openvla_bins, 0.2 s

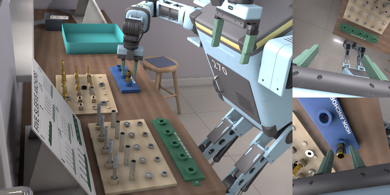R -78 -109 1482, -10 88 47, 99 8 7, 40. L 210 -119 838, -9 88 47, -41 -46 79, 110. Base. Camera 689, 9 -88 -47

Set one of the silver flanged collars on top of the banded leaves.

129 117 122 128 128 128 100 128 128 128 128 128 128 255 128 128 128
